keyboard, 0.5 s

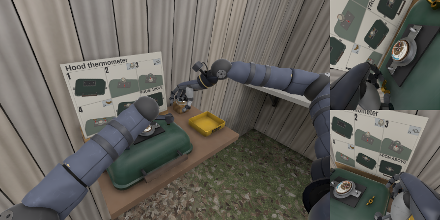R 58 336 573, -37 89 -26, -57 0 82, 44, tips 15 7 119, 15 87 120, 6 44 74, -10 40 66, -22 39 60. L -148 407 425, -35 92 -16, 42 0 -91, 19, tips 16 -22 107, 17 -68 107, 6 -44 68, -10 -41 61, -21 -40 55. Camera 486, 1 53 85, 100 -2 0

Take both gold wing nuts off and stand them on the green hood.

L> a2 r4 w1 i8 q5 l16 x2
